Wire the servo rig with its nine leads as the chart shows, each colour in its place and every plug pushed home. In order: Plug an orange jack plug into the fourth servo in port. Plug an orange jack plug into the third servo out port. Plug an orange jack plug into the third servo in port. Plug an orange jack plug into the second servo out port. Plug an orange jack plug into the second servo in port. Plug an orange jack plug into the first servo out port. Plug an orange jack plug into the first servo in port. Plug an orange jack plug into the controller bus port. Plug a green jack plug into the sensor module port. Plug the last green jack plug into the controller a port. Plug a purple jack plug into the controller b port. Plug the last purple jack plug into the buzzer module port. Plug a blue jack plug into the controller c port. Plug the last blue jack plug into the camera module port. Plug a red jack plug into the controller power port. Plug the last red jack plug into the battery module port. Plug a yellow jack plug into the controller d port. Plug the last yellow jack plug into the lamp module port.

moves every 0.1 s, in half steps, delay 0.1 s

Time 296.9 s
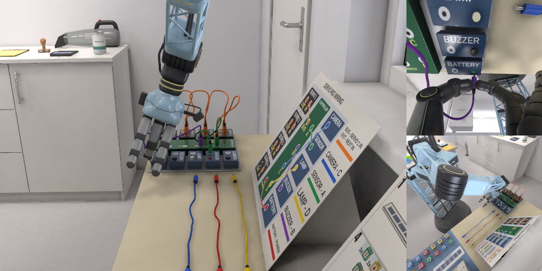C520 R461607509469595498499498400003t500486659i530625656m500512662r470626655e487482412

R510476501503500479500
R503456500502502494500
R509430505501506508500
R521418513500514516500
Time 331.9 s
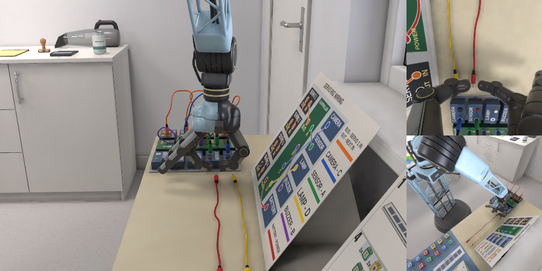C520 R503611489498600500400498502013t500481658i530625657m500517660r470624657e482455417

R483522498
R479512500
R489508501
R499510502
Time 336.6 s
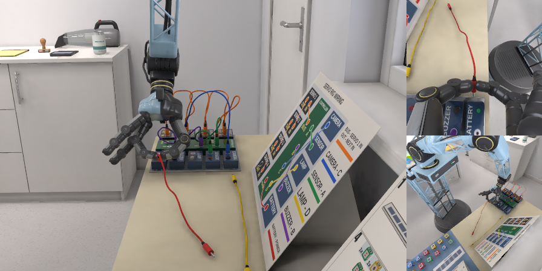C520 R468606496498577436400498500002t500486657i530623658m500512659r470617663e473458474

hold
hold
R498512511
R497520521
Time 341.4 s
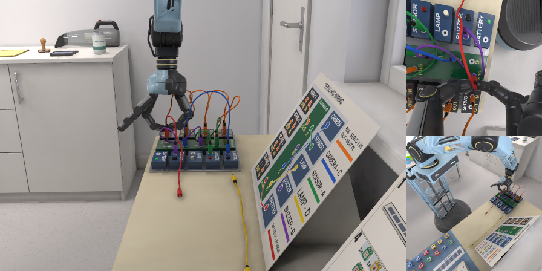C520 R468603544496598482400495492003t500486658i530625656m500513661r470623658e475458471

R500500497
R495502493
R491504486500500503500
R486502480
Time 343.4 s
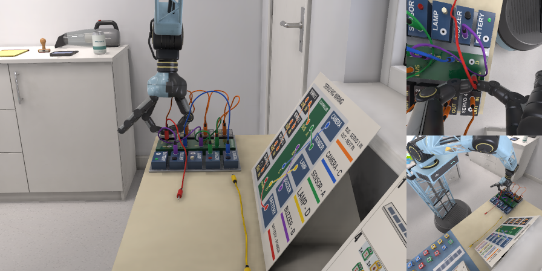C520 R468605544495598482400494492003t500486657i530625656m500513661r470623658e475460472

hold
hold
Rt500508495m500486492r500502498
Rt500501500m500499500r500501500
Rt500499500m500501500
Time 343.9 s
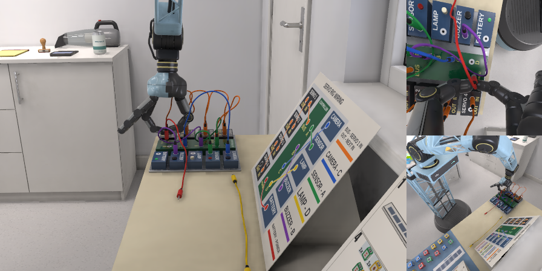C520 R468605544496598482400494492003t500486658i530625656m500513661r470623658e475460472

Rt500499500
Rt500498500m500501500
Rt500498500m500502500r500502498
Rt500496500m500504500r500503497
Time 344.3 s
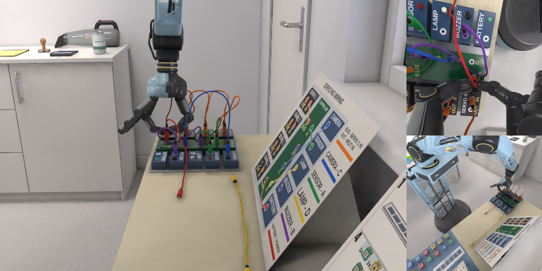C520 R468605544496598482400494492006t500484658i530625656m500514661r470621660e475460472

Ri500500501m500504499
Rr500505496
Ri500499501m500501499
hold
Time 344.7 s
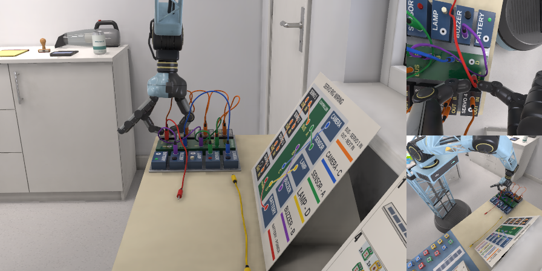C520 R468605544496598482400494492013t500481658i530625657m500517660r470623659e475460472

hold
R500494494
R498490490i500502498
R498488487
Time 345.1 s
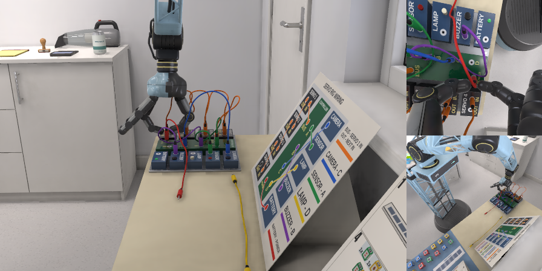C520 R468605543496598482400494492013t500481657i530623659m500517660r470625657e475459472

R499488489501500498500
R501492493
Ri500503497
hold
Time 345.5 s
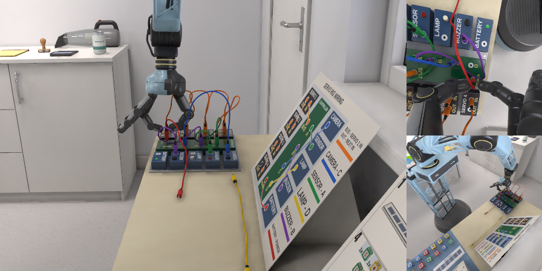C520 R468603541496598482400495492013t500481657i530623659m500517660r470625657e475456470

hold
Rt500501500i500502498m500498500
Rt500505500m500495500
hold
Rm500495500
Rt500504500m500495500
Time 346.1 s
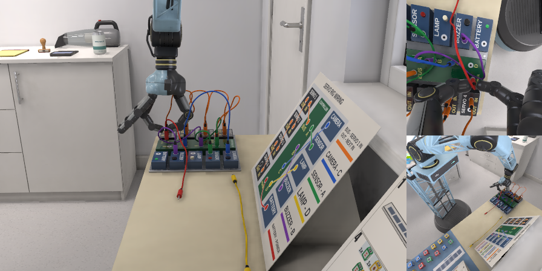C520 R468603541496598482400495492006t500484658i530622660m500514660r470625657e475456470

Rt500501498m500495497r500499501
Rt500501498i500501499r500497503
Rt500503498m500494497r500496503
Ri500499500
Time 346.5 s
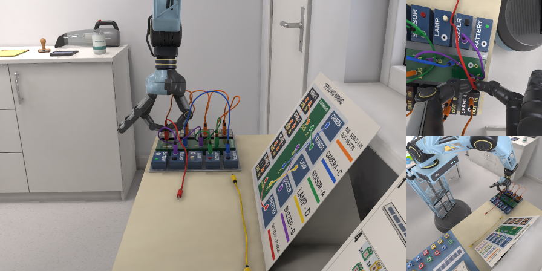C520 R468603541496598482400495492004t500484658i530621660m500512660r470624657e475456470

Rt500505499m500494498r500498502
Rt500505498i500500499m500493497r500495504
Ri500506495r500505495
Ri500507495
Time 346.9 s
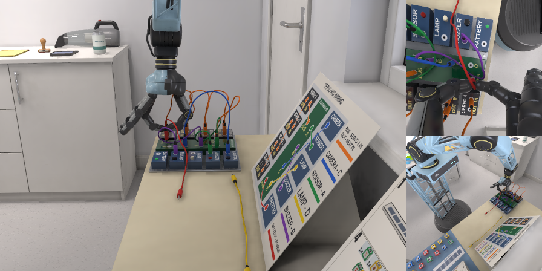C520 R468603541496598482400495492004t500485658i530615665m500512660r470619662e475456470

Rr500506495
Ri500507494r500506494
Rr500506494
Rr500506494
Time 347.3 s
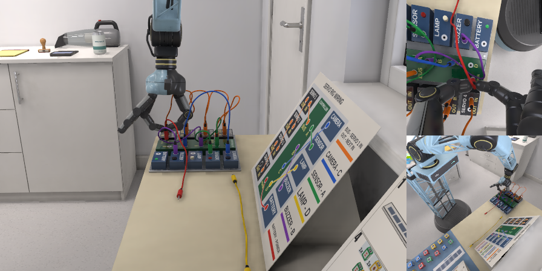C520 R468603541496598482400495492004t500485658i530622659m500512660r470621660e475456470

hold
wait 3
R499502502
R499504504
R499510504
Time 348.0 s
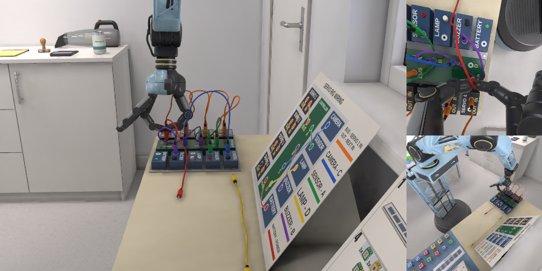C520 R468603542496598482400495492004t500485658i530626656m500512660r470623659e475456470

R500514500
R500514497
R498516499
R500520500r500506495
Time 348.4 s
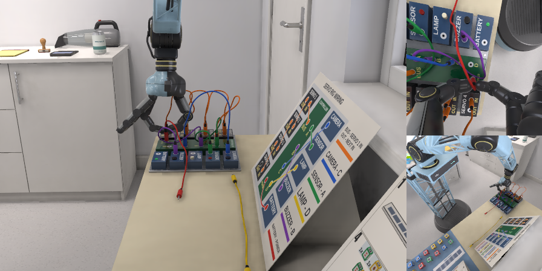C520 R468604542496598482400495492004t500485658i530626656m500512660r470623659e475457471

R500520500
Rr500503497
R498514499
hold
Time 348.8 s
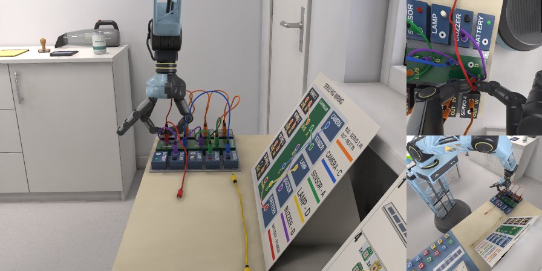C520 R468605542496598483400495492004t500484657i530626656m500512659r470627655e475459471

hold
R498510499t500502499m500496499
R498508499t500500501m500499500
R498504499t500499500m500501500
R500502500
R500498500t500498500m500502500
R500490500m500502500
R500472500t500498500
R500450500m500502501
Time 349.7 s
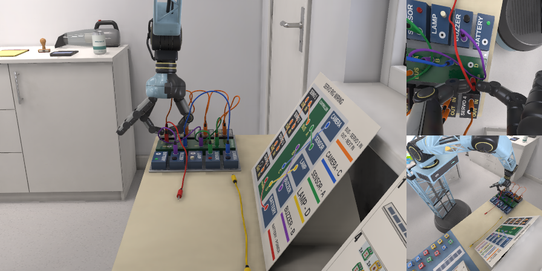C520 R468605542496598482400495492008t500483657i530626656m500514658r470627655e475458471

R501422498i500499501m500502501r500499501
R504406490t500499501m500502501
R510418455503502500500
R520448416506506500500m500501501r500499501
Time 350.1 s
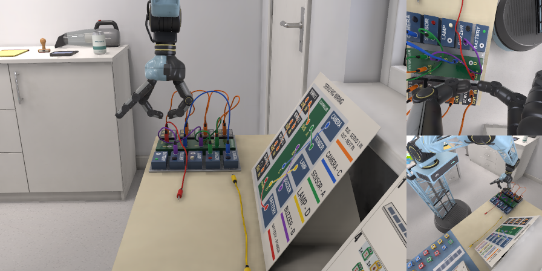C520 R468590541497598483400495492011t500481657i530625656m500516659r470626656e473447466

R526480388508508499500e510452392
R527502375510508501500e510466384
R528512370510508501500e508472385
R528514370508508499500e502474388
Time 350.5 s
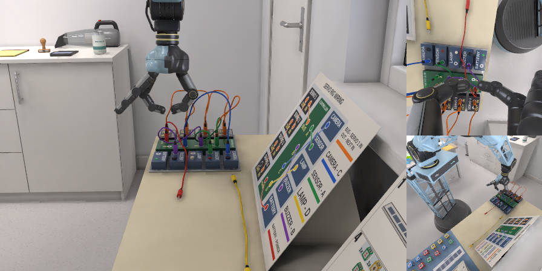C520 R472584520497599489400497496013t500481658i530625657m500517660r470625656e474436446

R528514370508508499500
R527516372510508498500
R527520375510508498500
R523532382508508499500
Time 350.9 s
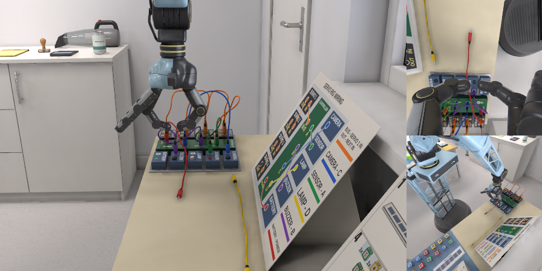C520 R478587494498600496400498502013t500481658i530625657m500517660r470625657e473430423

R517556411506506500500e507528437
R506578441
R501578469
R500558484
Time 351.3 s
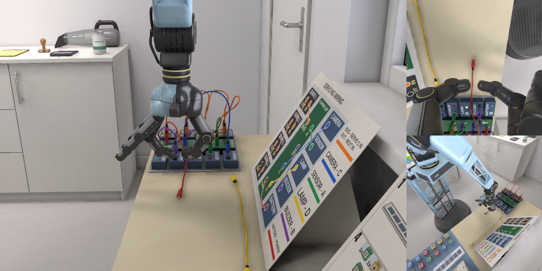C520 R481598475498600501400498506013t500481658i530625657m500517660r470625657e474435409

R500530494
R498510499500500500500
R500500500
hold
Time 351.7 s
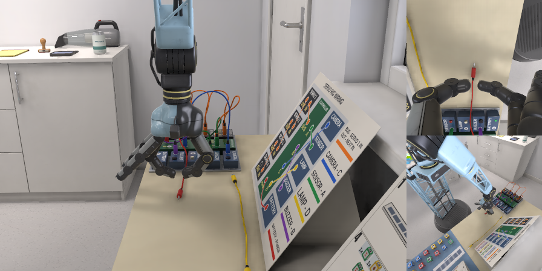C520 R481606473498600501400498506013t500481658i530625657m500517660r470625657e476441410

R500502500
R500518500500502500500
R500536500
R501546498500502500500
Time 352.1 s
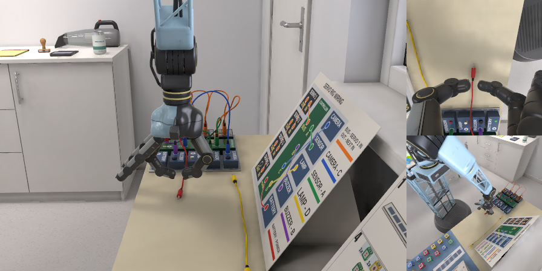C520 R481608473498600501400498507013t500481658i530625657m500517660r470625657e477442411

R500546500
R498536499
R498524499
R500510500
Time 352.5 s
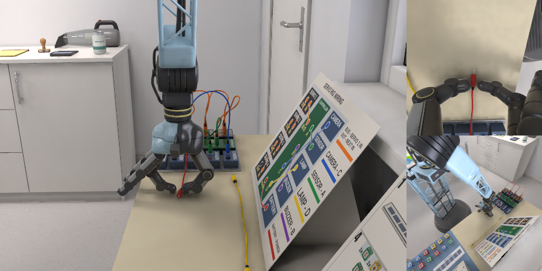C520 R481617473498600501400498508013t500481658i530625657m500517660r470625657e480449413

hold
hold
R500504500499500502500t500503501m500497500
Rt500504501m500495500
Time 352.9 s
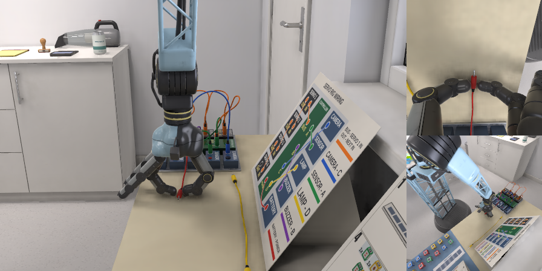C520 R481618472498600501400498508012t500481657i530625657m500517660r470625657e480450413

Rt500504501
R497504500t500504501m500495501
Rt500504497i500498502m500490494r500497503
Rt500511493i500495504m500480487r500493506
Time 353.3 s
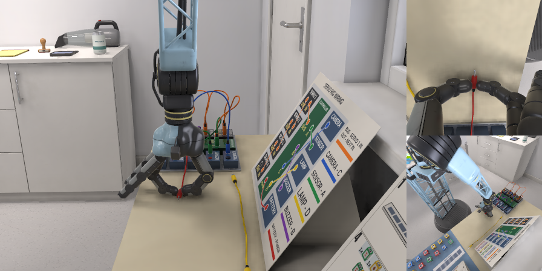C520 R482618472498600500400498508006t500484658i530625657m500514660r470625657e480450414

Rt500516488i500491507m500473479r500493506
Rt500515490i500492507m500474482r500493506
Rt500516491i500492506m500474483r500492506
Ri500492506m500475484r500492506
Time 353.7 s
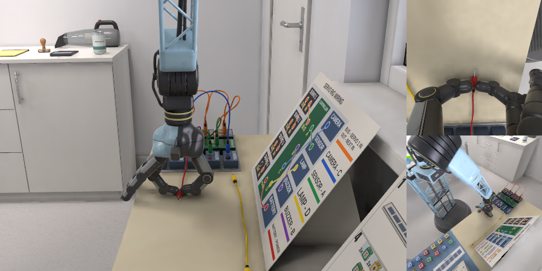C520 R482618473498600500400498508002t500486656i530617663m500511658r470618662e480450414

R499488502i500492505r500492506
R497462503i500492505r500492505
R483448507507484501500i500492505m500474483r500495503
R460452510517458504500i500492504r500498501
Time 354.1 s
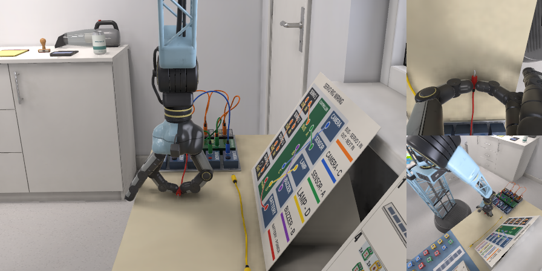C520 R481615473498600500400498507002t500486656i530608670m500512659r470609669e479447413

R440468511523442510500i500494503r500497502e488494431
R439484513524440513500i500496502r500496502e496534407
R440494511522442514500t500516490i500495502m500474481e500576381
R441498510519444514500e498604371
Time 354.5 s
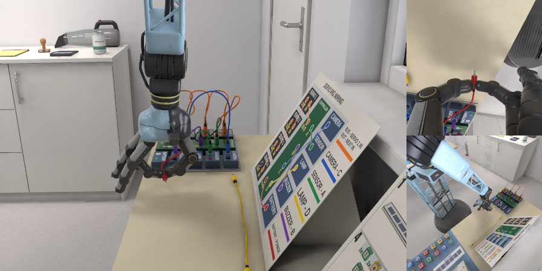C520 R471607475491599512404494471002t500486656i530600674m500511659r470604672e477445401

R444496510517446517500r500497502e495604393
R444498512517446520500i500498501r500496502
R443498514516444522500
R439496513512440523500
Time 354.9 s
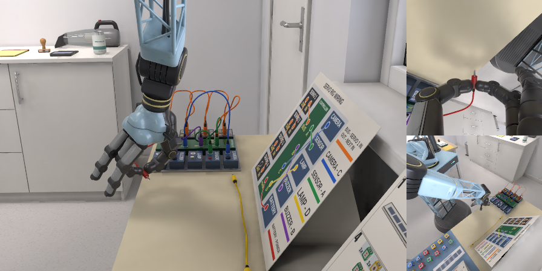C520 R459606478474595517425491435002t500486656i530596676m500511659r470600674e476464380

R436496516509436526500
R443506522506432532500m500473481r500498501
R462522531505432536500
R488534535504442532500
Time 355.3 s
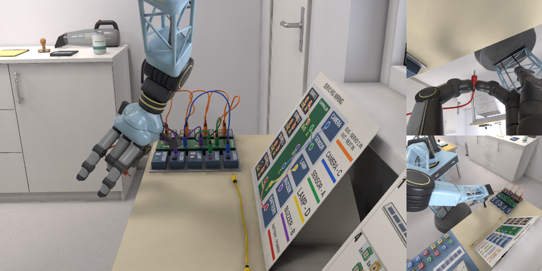C520 R446605480451587506464486408002t500486657i530595676m500511659r470598675e479479382

R509538535502458525500
R516530524500476516500
hold
R502504501499498502500
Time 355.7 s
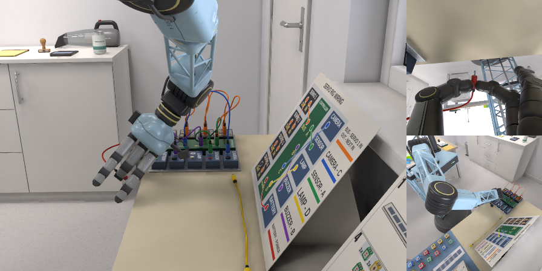C520 R446612487436576490498485401002t500486657i530595676m500511659r470596676e484497398

hold
Ri500502499r500502499
Ri500516491r500516491
Ri500518490r500517490
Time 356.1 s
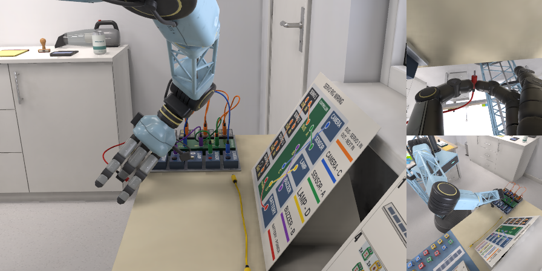C520 R446612487436576489499484401002t500486657i530595676m500511659r470597676e484498399

Ri500517489r500517489
Ri500516488r500514489
Ri500514490r500513489
Ri500509493r500510491
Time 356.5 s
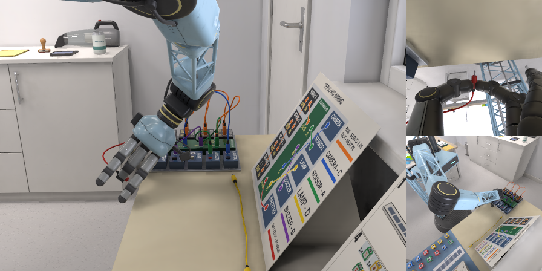C520 R446612487436576489499484401002t500486657i530615664m500511659r470616664e484498399

Ri500506495
hold
hold
R514510499
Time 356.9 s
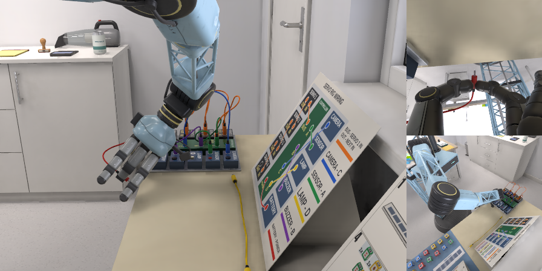C520 R446612487436576489499484401002t500486657i530625656m500511659r470626656e484498399

R525520498
R527514500502500491500
R521500500504498480500
R517490499506496468500
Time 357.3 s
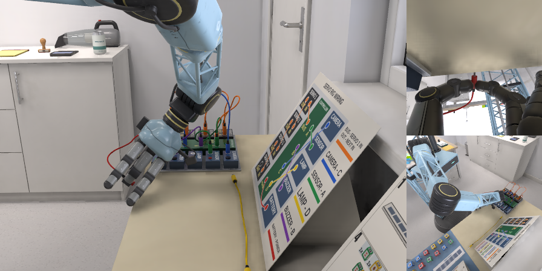C520 R450615487437577489499485401002t500486657i530626656m500511659r470626655e484499399

R520490499507494458500e501430496
R525490498508494454500e499422502
R528492498510496455500
R523496498507498461500
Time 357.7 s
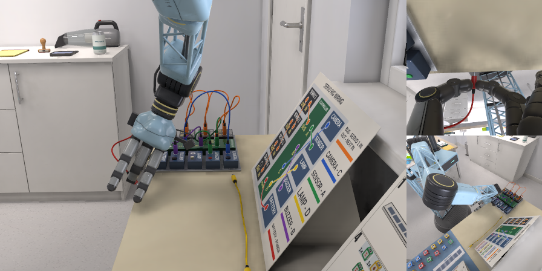C520 R454614487460591491499490401003t500485658i530626656m500512661r470626655e485485399

R520490499505498467500
R508480499504498480500
R502460501504500493500
R500434503505502504500
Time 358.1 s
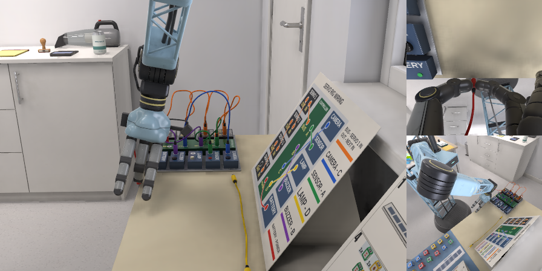C520 R458611487481598495499495400003t500485658i530626656m500512661r470626655e484471400

R504416511507504514500e484468460
R513430543507514514500e493486481
R521456577505524510500e505506518
R525480602502530507500e515518550
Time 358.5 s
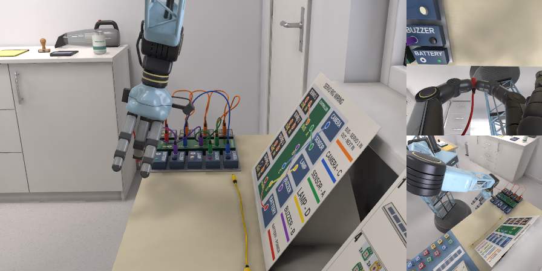C520 R459597490476597500494498400003t500485658i530626656m500512661r470626655e482466396

R530494606500532503500e517524563
R528506599500532500500e515522568
R523516586501528498500
R514528554503518500500
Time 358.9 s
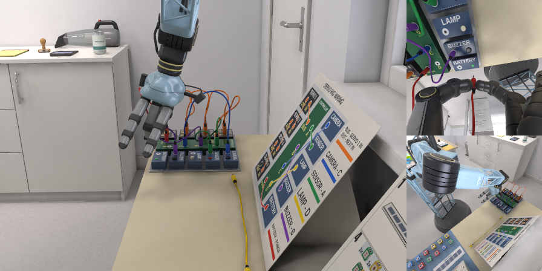C520 R465595511473596506472498404003t500485658i530626656m500512661r470626655e485471409

R506534521
R500526503
hold
hold
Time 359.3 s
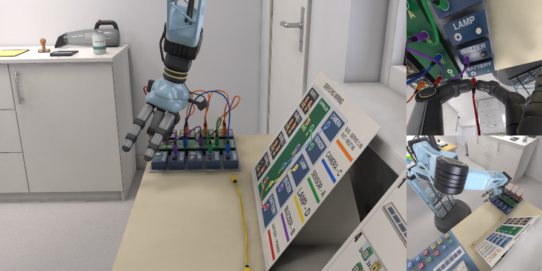C520 R467601518474596509465499407003t500485658i530626656m500512661r470626655e486476414

hold
R501506498499500502500
R500512500498500506500
R500514500
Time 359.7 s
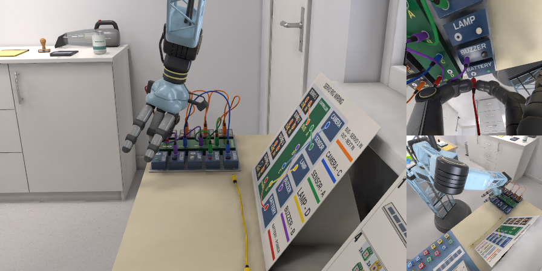C520 R467602518474596509465499406003t500485658i530626656m500512661r470626655e486476414

R498514499
R498516499
R500516500499500502500
R501518498
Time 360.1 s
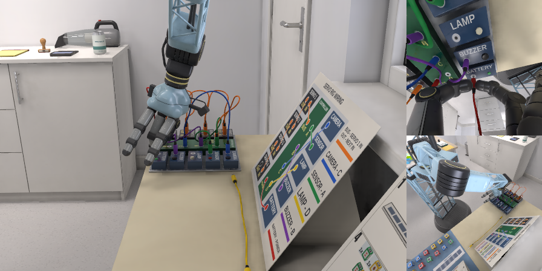C520 R466604519471595508465497406003t500485658i530626656m500512661r470626655e487479415

R500518497
R500520497
R498520499
R500518497
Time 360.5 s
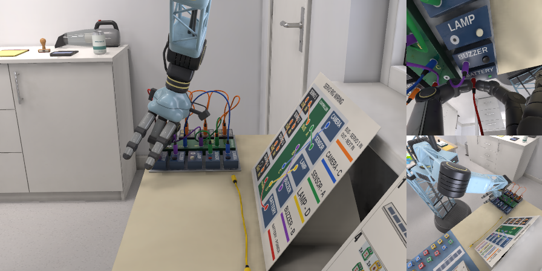C520 R466607519470595508465497406004t500485658i530626656m500512661r470626655e487481415

hold
R500516497
hold
Rt500499501i500499501m500492496r500499502
R500512497t500495501m500506500
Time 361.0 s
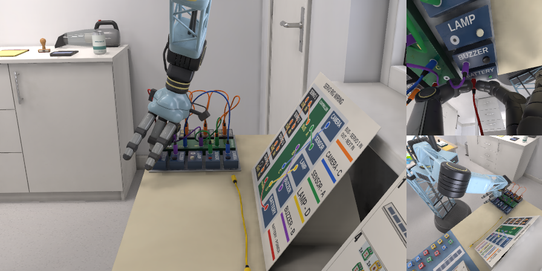C520 R466607519471595508465497407004t500485657i530626656m500512660r470626655e487481416

R500510497t500495501m500507500
R499500502t500495500m500510501
R499492502m500504501
R500492500m500500501
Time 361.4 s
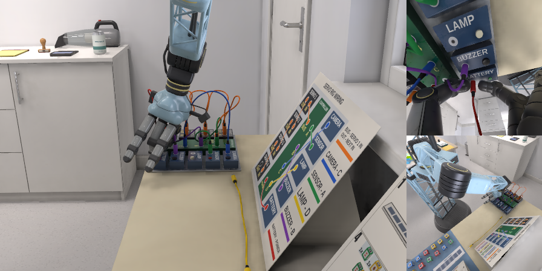C520 R466608518471595508465497407015t500480658i530625656m500519660r470625657e487482416

R504490498m500498500
R512478495
R519460490t500501500
R516434482
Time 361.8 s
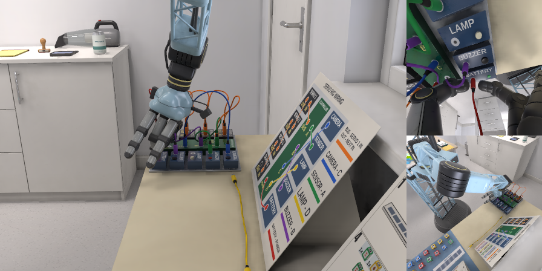C520 R468604518471595508465497406016t500479658i530625657m500518660r470625657e487480415

R508414473501500498500t500502500
R519406460497498492500t500502500
R535416451489492485500e480414474
R567452444479484469500e481412510
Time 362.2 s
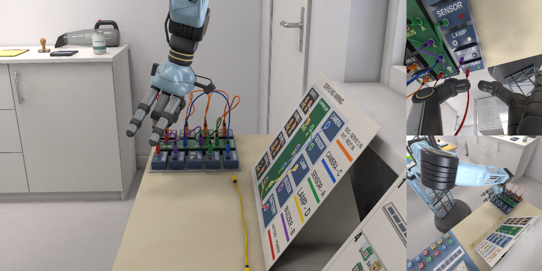C520 R473585509477597504467496406014t500481658i530625657m500518660r470625657e483462406

R593492435473478455500
R607512434469474447500
R610518434469472444500
R608526437472472447500e493468560
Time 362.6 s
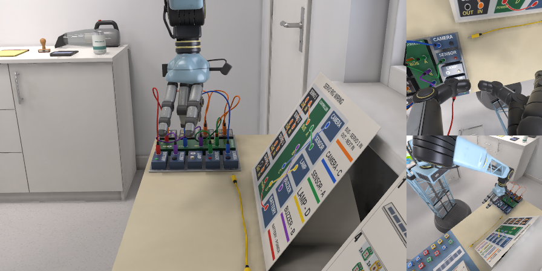C520 R491585497507599486479488403013t500481658i530625657m500517660r470625657e480450413

R599540441478476452500e502500547
R580562453485482466500e512532535
R557578468491490479500e519554524
R537576482e518558519
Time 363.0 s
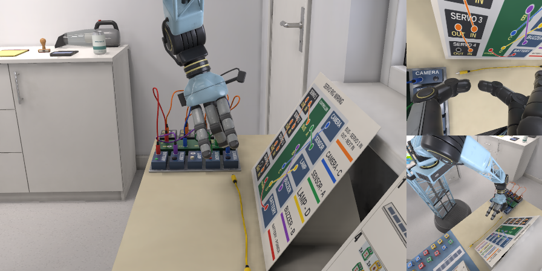C520 R511595486536590477489479403013t500481658i530625657m500517660r470625657e480448422

R523560488e514546512
R511532494e508528507
Re503510500
hold
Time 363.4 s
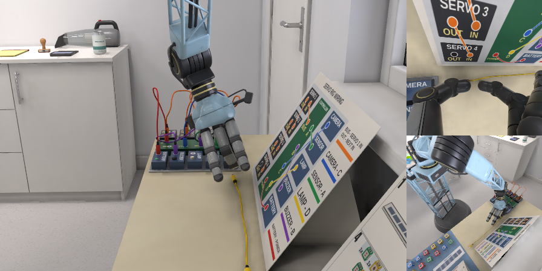C520 R515605484538589476489479403013t500481658i530625657m500517660r470625657e483458424

hold
R516516500
R531532501
R527542500
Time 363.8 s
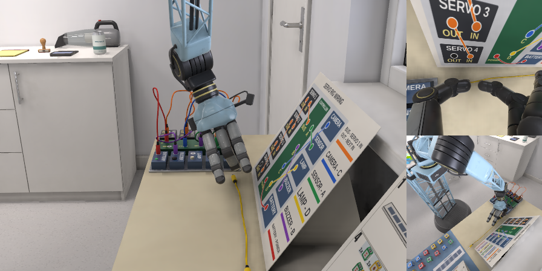C520 R518608483538589476489479403013t500481658i530625657m500517660r470625657e484461424

R508542499498500499500
R487530499
R472518499
R460506500e501506496
